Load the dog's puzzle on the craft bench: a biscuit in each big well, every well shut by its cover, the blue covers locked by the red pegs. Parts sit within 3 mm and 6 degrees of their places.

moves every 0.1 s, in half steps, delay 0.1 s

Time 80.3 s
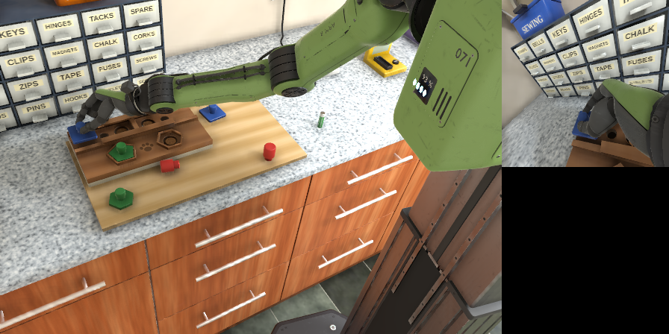C546 R416682451433560457446500584008t515532624i515564625m506545562r490543555e532632448

R500486500500502500500
R502474502498504500500
R511466518498508500500
R522468534496510499500
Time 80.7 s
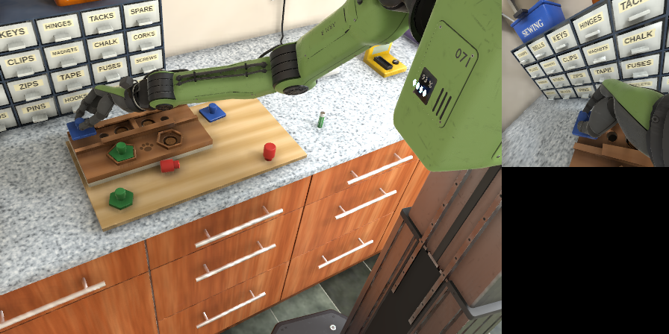C546 R417678452432560458448501585008t515532624i515564625m506545562r490543555e533631449

R530474550496512499500
R531488554494512499500
R521498540
R513500521
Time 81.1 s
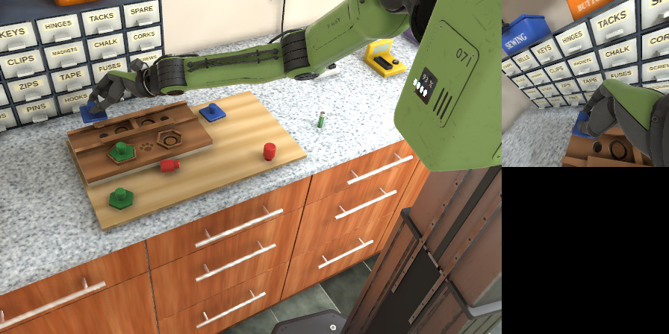C546 R422674462429559462455504589008t515532624i515564625m506545562r490543555e539628458

R505500507
hold
hold
B500500505
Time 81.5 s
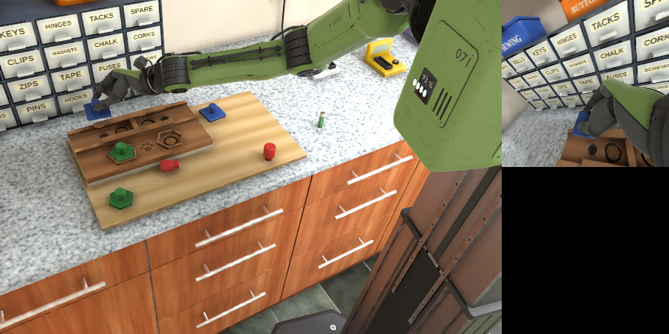C546 R423674464429559462455504589008t515532624i515564625m506545562r490543555e540627460

B500500519
R498500498 B500500537
R497500495 B500500548
B500500547
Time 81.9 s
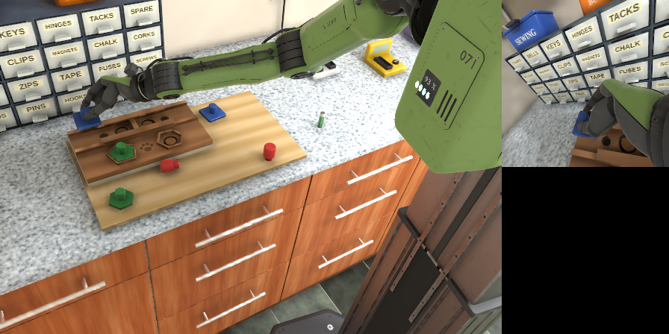C546 R418674452432559457449504586008t515532624i515564625m506545562r490543555e536627457

R498498498 B500500534
hold
R503498505
R505500507500500500500
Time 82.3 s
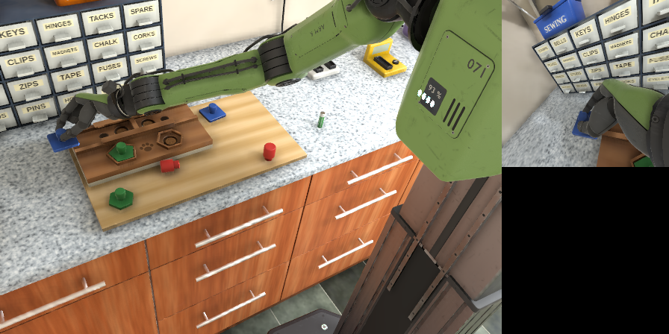C546 R411674437436559452443504582008t515532624i515564625m506545562r490543555e527627450

R502500502
hold
hold
hold
